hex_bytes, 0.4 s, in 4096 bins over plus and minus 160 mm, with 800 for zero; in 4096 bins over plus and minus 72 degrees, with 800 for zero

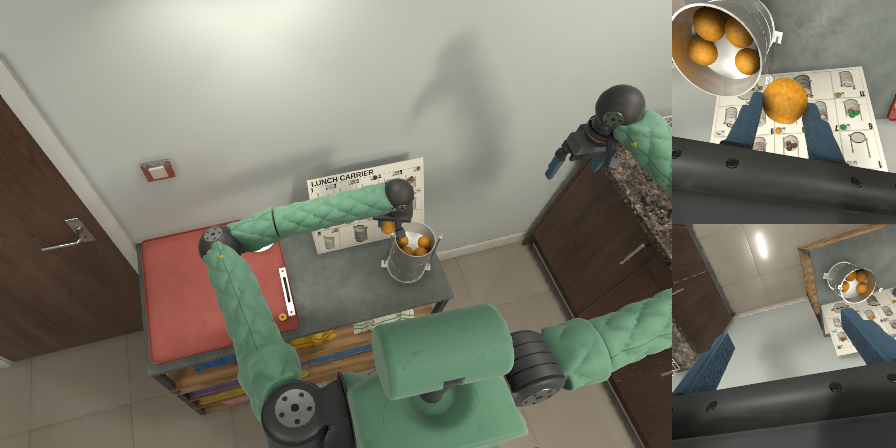R 594 917 699, 0 100 0, -97 0 -23, 110. L 203 1294 763, 1 99 14, -100 0 7, 41. Base. Camera 1611, 3 86 51, 100 -3 0

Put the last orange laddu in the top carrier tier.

8017F480480080080000060E4408C6800800800A57800800800
